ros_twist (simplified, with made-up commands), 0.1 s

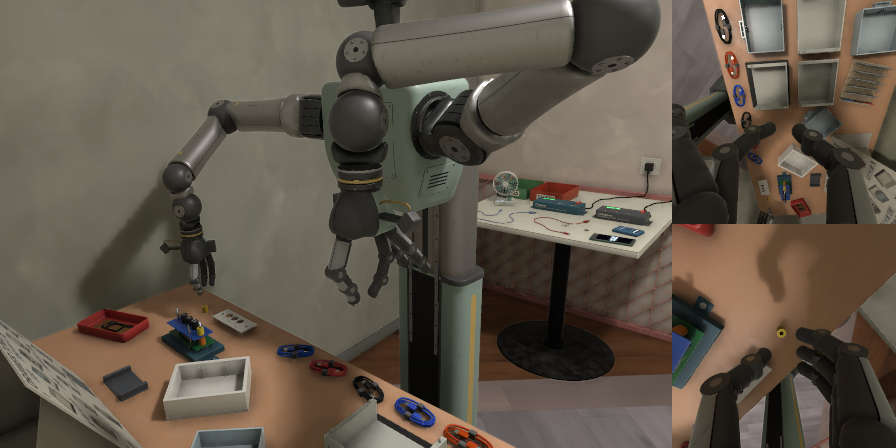R 374 -437 85, -5 -4 -100, -61 -79 7, 28, tips 0 -24 145, 23 22 147, 0 22 147, -23 22 147. L 414 322 346, 1 1 -100, 100 0 1, 18, tips 0 18 145, 23 -103 129, 0 -17 147, -23 -103 129. Base. Camera 814 804 645, -57 -76 -30, -79 61 -5

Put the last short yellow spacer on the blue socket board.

right_twist: {linear: {x: 0.003, y: -0.001, z: -0.067}, angular: {x: -0.02, y: -0.03, z: 0.01}}
right_gripper: {position: 0.028}
right_thumb: {thumb_x: 0.000, thumb_y: 0.000, thumb_z: 0.000}
right_index: {index_x: 0.000, index_y: 0.000, index_z: 0.000}
right_middle: {middle_x: 0.000, middle_y: 0.000, middle_z: 0.000}
right_ring: {ring_x: 0.000, ring_y: 0.000, ring_z: 0.000}
left_twist: {linear: {x: 0.003, y: 0.002, z: -0.002}, angular: {x: 0.00, y: 0.00, z: 0.00}}
left_gripper: {position: 0.018}
left_thumb: {thumb_x: 0.000, thumb_y: 0.000, thumb_z: 0.000}
left_index: {index_x: 0.000, index_y: 0.000, index_z: 0.000}
left_middle: {middle_x: 0.000, middle_y: 0.000, middle_z: 0.000}
left_ring: {ring_x: 0.000, ring_y: 0.000, ring_z: 0.000}
cmd_vel: {linear: {x: 0.000, y: 0.000}, angular: {z: 0.00}}
